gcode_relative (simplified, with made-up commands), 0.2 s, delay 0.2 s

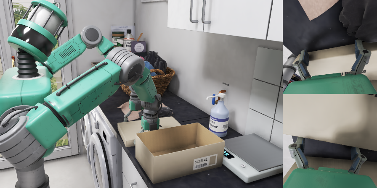R 521 47 14, 0 7 -100, 100 -9 0, 116. L 539 267 15, -1 -8 -100, 100 -9 0, 116. Base. Camera 99 -911 605, 35 88 -32, 93 -37 0

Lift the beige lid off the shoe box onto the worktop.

T1 G91 G1 X-0.3 Y-2.1 Z36.8
T2 G91 G1 X0.5 Y6.0 Z37.5 A1.6 B-1.1 C-1.2 S116.0
